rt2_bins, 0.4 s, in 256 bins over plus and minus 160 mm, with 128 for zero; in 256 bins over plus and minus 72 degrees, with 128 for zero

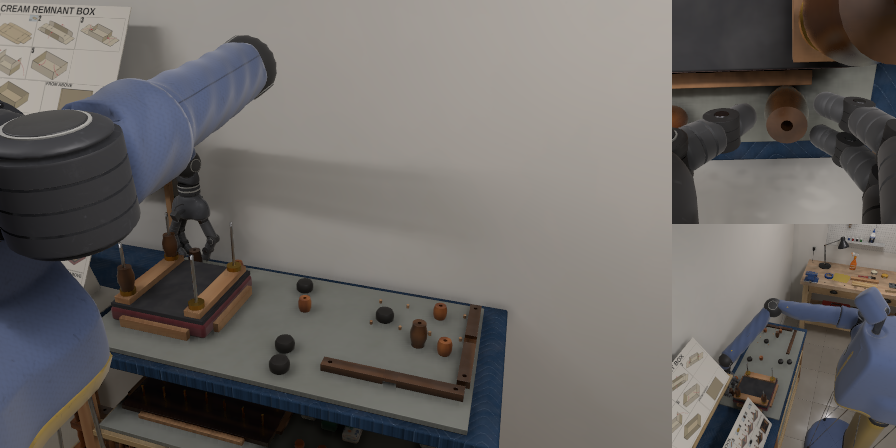R 867 134 71, 0 0 -100, 9 100 0, 46, tips 0 -35 177, 15 34 179, -15 34 179. Base. Camera -352 -666 801, 87 27 -41, 30 -95 1

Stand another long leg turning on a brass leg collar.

0 127 129 116 128 128 128 200 128 133 128 128 122 128 128 122 128 128 128 128
